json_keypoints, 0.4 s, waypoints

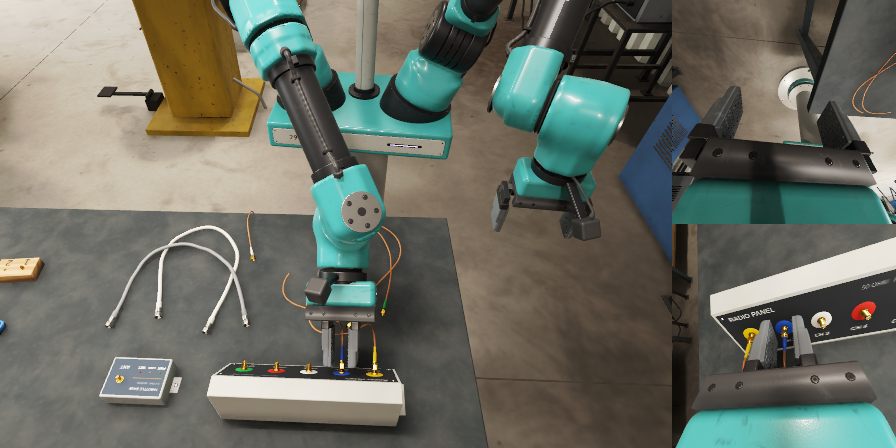R 791 45 75, 81 9 -58, 5 -100 -8, 22. L 566 314 149, 0 0 -100, 0 -100 0, 94. Camera 1048 82 633, -67 -10 -74, -14 99 -1
{"right": {"points": [693.9, 34.6, 144.5, 789.8, 66.2, 76.3, 792.0, 24.4, 72.9]}, "left": {"points": [566.0, 314.5, 269.0, 565.9, 257.5, 149.0, 565.9, 371.5, 149.0]}}

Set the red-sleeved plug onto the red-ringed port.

{"right": {"points": [664.0, 45.0, 183.3, 763.5, 81.1, 116.8, 760.9, 11.3, 112.0]}}
